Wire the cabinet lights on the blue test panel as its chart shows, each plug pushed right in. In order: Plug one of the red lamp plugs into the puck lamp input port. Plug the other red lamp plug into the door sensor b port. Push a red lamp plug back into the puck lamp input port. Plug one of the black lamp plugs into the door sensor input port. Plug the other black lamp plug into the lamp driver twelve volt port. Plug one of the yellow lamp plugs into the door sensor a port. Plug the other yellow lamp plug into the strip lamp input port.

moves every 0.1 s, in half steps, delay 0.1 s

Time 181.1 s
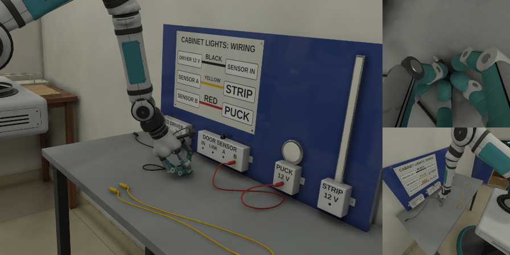C517 R499621535552584517420554474008t500489645i524492646m510508645r491508644l475492646e441472502

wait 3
R500498497
R500496497
R500490497
R500486497
R500480497
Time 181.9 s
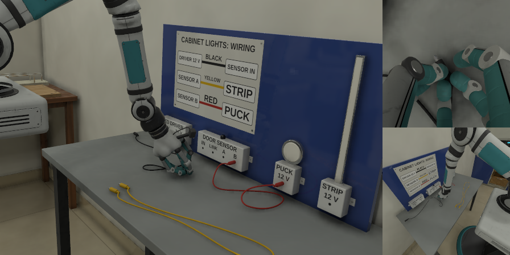C517 R499620535552584516420554474007t500490644i527491647m510507644r491508644l473491646e441471502

R500478497
R500474497
R499472499
R499470499
R500470497
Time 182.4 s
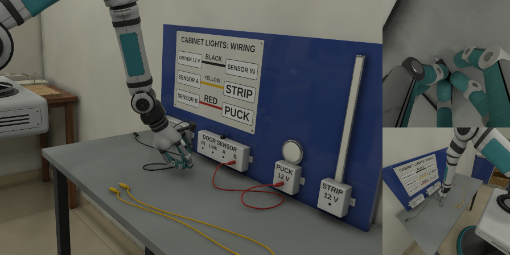C517 R498614535552584517420554474006t500490644i527491647m510507644r491508644l473491646e439466500

R500482497
hold
hold
R500498497
hold
R499488501500498500500
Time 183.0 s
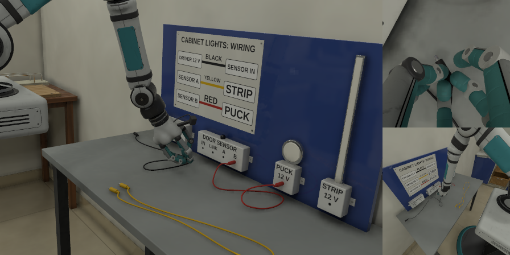C517 R499610535552584516420554474006t500490644i527491647m510507644r491508644l473491646e437463498

R493470510500494497500
R488462525497488494500
R485470540493478493500
R490488553490472491500
R504502558489472488500
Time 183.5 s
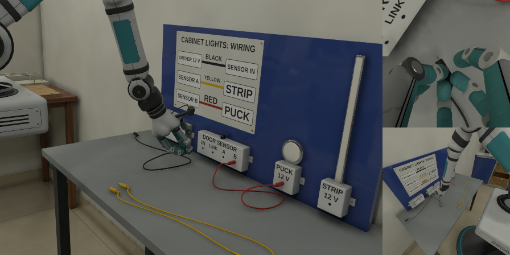C517 R496604541553583519425556465006t500490644i527491647m510507644r491508644l473491646e433460498

R517512556489474488500
R531518549491478489500
R534516539494486492500
R533514530498494496500
R522508520
